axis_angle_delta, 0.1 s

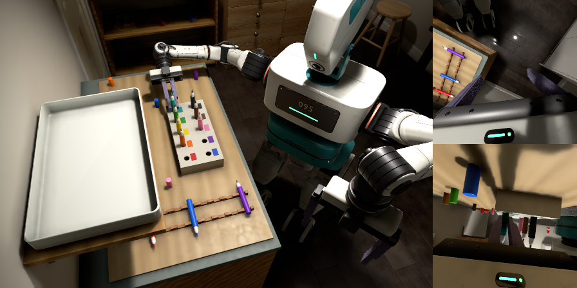R 258 -477 82, 56 74 -37, -80 60 0, 17. L 492 246 281, 0 0 -100, 0 100 0, 128. Base. Camera 865 202 929, -51 -39 -77, -61 79 0

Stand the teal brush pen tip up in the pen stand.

right position: 0.0 0.0 -0.3; rotation: -0.67 0.70 0.25 0.2; gripper: 3.1
left position: 0.0 0.0 0.0
